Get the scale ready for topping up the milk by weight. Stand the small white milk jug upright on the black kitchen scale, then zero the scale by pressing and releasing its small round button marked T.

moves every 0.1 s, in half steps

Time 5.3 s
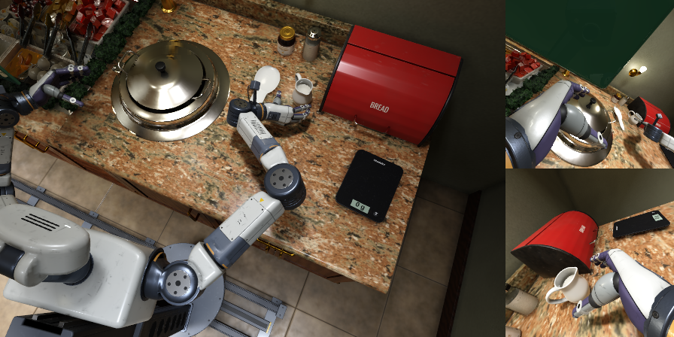C570 R527744402546549574585500447096t515488623i521606624m504606625r487607622l472604602e516699310 L364702389594532504502508400096t515512623i521394624m504394625r487393622l472396602e282747315

R507508508t500505501i500495501m500495500r500495500l500497502
R514518521
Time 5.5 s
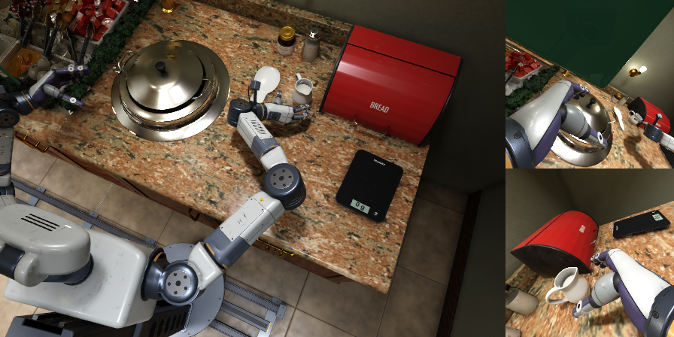C570 R527744402546549574585500447096t515488623i521605624m504606625r487606622l472604602e515699310 L364702389594532504502508400096t515512623i521394624m504394625r487393622l472396602e282747315

R523532540t500505501i500493501m500495500r500495500l500497502
R533546558t500506500i500495500m500495500r500495500l500496502
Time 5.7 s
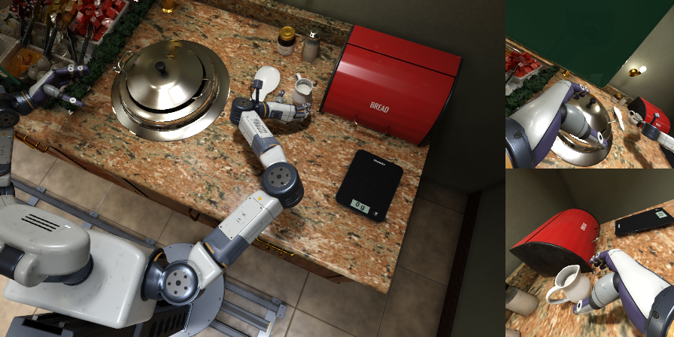C570 R529747406546549574585500447092t515493624i521599625m504601625r488601622l472601604e514701312 L364702389594532504502508400096t515512623i521394624m504394625r487393622l472396602e282747315

R535548557t500506500i500495500m500495500r500495500
R528540546t500505500i500496500m500495500r500495500l500497501
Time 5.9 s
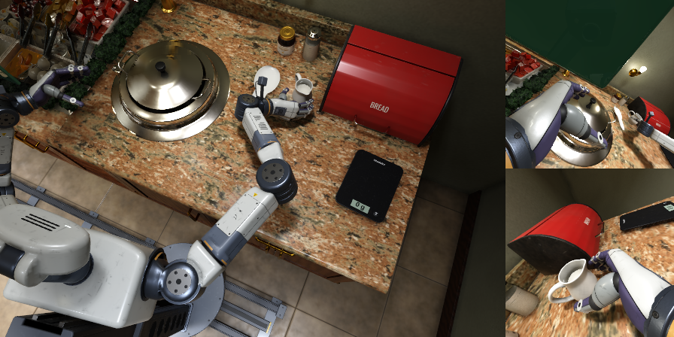C570 R533752412546549574585500447084t515498624i521596625m504598625r488598622l472599605e510705316 L364702389594532504502508400096t515512623i521394624m504394625r487393622l472396602e282747315

R520526530t500505500i500495500m500495500r500495500
R512514519t500506500i500496500m500495500r500495500l500499501
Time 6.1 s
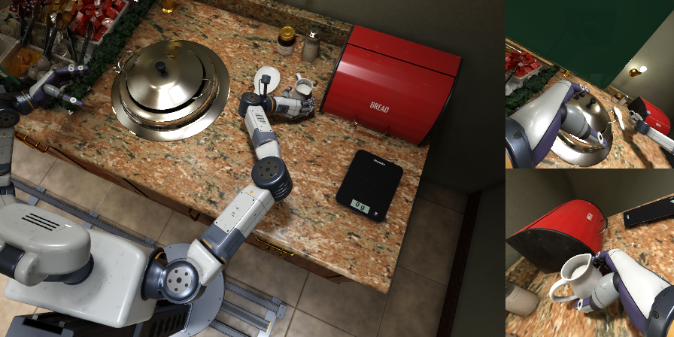C570 R535755415546549574585500447079t515500624i521593626m504595625r488595622l472597606e507707318 L364702389594532504502508400096t515512623i521394624m504394625r487393622l472396602e282747315

R507506510t500505500i500496500m500495500r500495500l500490503
R502504504t500505500i500496500m500495500r500495500l500486503
